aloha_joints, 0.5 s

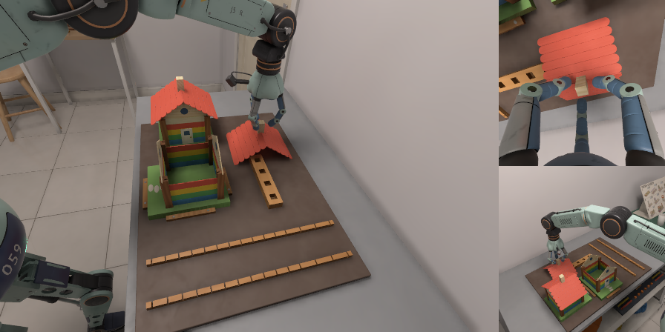R joints -20 61 41 -3 71 -22, 637 233 908, 0 0 -100, 73 68 0, 38, tips 0 -27 147, 24 14 147, -24 14 146. Torso joints 283. Base. Camera 409 -334 1320, 25 67 -70, 96 -27 8
[-0.345, 1.060, 0.720, -0.050, 1.238, -0.388, 0.27, 0.000, -0.027, 0.147, 0.024, 0.014, 0.147, -0.024, 0.014, 0.146, 0.283, 0.000, 0.000, 0.000]

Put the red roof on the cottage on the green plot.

[-0.344, 1.069, 0.726, -0.050, 1.222, -0.388, 0.26, 0.000, -0.025, 0.147, 0.022, 0.013, 0.146, -0.022, 0.013, 0.146, 0.283, 0.000, 0.000, 0.000]
